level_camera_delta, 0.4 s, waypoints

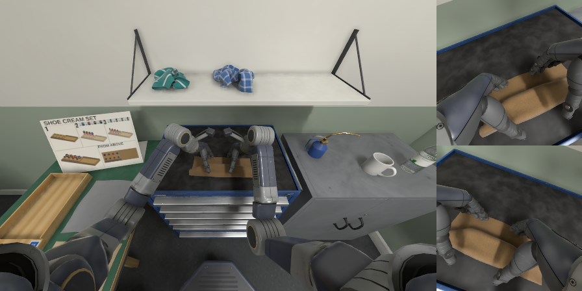R 54 536 408, -36 89 -27, 4 31 95, 96, tips 15 -12 123, 21 106 124, 4 106 126, -12 107 122, -28 103 103. L -39 538 411, 37 88 -30, -5 -31 -95, 96, tips 15 12 123, 21 -106 124, 4 -106 125, -13 -107 122, -27 -101 104. Base. Head 0 46. Camera 1549, 0 72 70, 100 0 0

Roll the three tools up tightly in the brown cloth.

R500501491509500502499t500500500i500500500m500500500r500500500l500501499 L500500491509500499500t500500500i500500500m500500500r500500500l499497498 B500500500
